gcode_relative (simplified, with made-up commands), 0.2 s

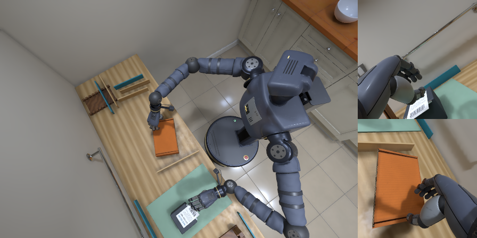R 628 -97 940, -13 -7 -99, 54 83 -13, 50, tips 15 15 124, 21 79 126, 4 80 125, -12 80 122, -27 82 110. L 513 383 955, 75 17 -64, -63 -15 -77, 19, tips 16 -31 123, 21 -64 125, 4 -66 125, -12 -68 121, -28 -70 109. Base. Camera 512 248 1995, -1 -31 -95, -98 18 -5

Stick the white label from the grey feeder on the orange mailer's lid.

T1 G91 G1 X6.5 Y-11.7 Z-0.1 A-1.5 B1.5 C6.1 S50.2
T2 G91 G1 X-15.7 Y21.2 Z-3.3 A1.8 B-5.4 C5.5 S22.6
T2 M100 (thumb) -0.7 2.9 0.6
T2 M100 (index) 0.0 -2.0 0.2
T2 M100 (middle) 0.0 0.1 1.0
T2 M100 (ring) 0.0 1.4 0.1
T2 M100 (little) 0.0 1.0 0.0
